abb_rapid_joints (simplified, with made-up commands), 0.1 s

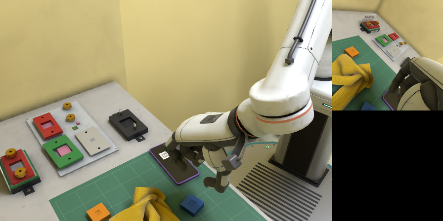R joints -11 37 88 -63 81 96, 676 -19 891, -1 -1 -100, 2 -100 1, 28, tips 23 32 155, 23 101 156, 9 62 106, -14 57 94, -31 55 85. Torso joints 503. Camera 1086 258 1449, -60 -53 -60, -66 75 0
MoveAbsJ [-11.0,36.8,87.9,-63.3,81.2,96.0], v10, fine, tool0;
g_MoveTo 28.1;
Set_thumb [23.1,32.0,154.9];
Set_index [23.4,100.6,156.1];
Set_middle [8.5,62.2,105.7];
Set_ring [-14.1,57.2,93.9];
Set_little [-30.6,55.3,84.8];
Set_torso [503.3];

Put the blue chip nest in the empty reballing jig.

MoveAbsJ [-11.3,40.0,87.3,-62.5,78.4,98.9], v200, fine, tool0;
g_MoveTo 28.4;
Set_thumb [23.2,31.9,154.9];
Set_index [23.3,100.6,156.1];
Set_middle [8.5,62.2,105.8];
Set_ring [-14.1,57.3,94.5];
Set_little [-30.2,56.0,84.5];
